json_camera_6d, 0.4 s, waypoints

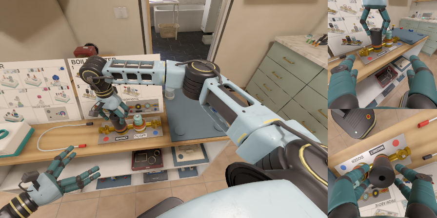R -204 32 539, -1 66 75, -96 -21 17, 53, tips 18 -34 131, 19 35 130, -19 34 131, -19 -34 131. L -279 183 434, 50 -41 77, 85 40 -34, 112, tips 19 66 131, 19 -66 131, -19 -66 131, -19 66 131. Base. Head -27 49. Camera 546, 0 -66 -75
{"right": {"position": [-0.204, 0.032, 0.539], "rotation": [-0.272, 0.724, -0.634, -0.962, -0.211, 0.172], "gripper": 0.053, "thumb": [0.018, -0.034, 0.131], "index": [0.019, 0.035, 0.130], "middle": [-0.019, 0.034, 0.131], "ring": [-0.019, -0.034, 0.131]}, "left": {"position": [-0.279, 0.183, 0.434], "rotation": [0.164, -0.823, -0.544, 0.852, 0.396, -0.342], "gripper": 0.112, "thumb": [0.019, 0.066, 0.131], "index": [0.019, -0.066, 0.131], "middle": [-0.019, -0.066, 0.131], "ring": [-0.019, 0.066, 0.131]}, "base": [0.000, 0.000, 0.000], "head": [-0.469, 0.851]}

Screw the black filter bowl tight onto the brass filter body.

{"right": {"position": [-0.203, 0.032, 0.539], "rotation": [-0.271, 0.724, -0.634, -0.963, -0.210, 0.172], "gripper": 0.042, "thumb": [0.018, -0.029, 0.130], "index": [0.019, 0.030, 0.130], "middle": [-0.019, 0.029, 0.131], "ring": [-0.019, -0.029, 0.131]}, "left": {"position": [-0.279, 0.183, 0.434], "rotation": [0.165, -0.823, -0.544, 0.853, 0.396, -0.341], "gripper": 0.112, "thumb": [0.019, 0.066, 0.131], "index": [0.019, -0.066, 0.131], "middle": [-0.019, -0.066, 0.131], "ring": [-0.019, 0.066, 0.131]}, "base": [0.000, 0.000, 0.000], "head": [-0.469, 0.851]}
